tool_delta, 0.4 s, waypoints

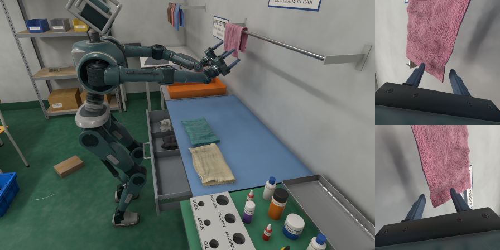R 278 305 1278, 80 -57 18, -56 -82 -12, 60. L 238 298 1470, 79 -58 18, 57 81 12, 60. Base. Camera 1472, 0 52 86, 100 0 0

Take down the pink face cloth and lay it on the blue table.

R501506505 L500495505499501499500 B501500500
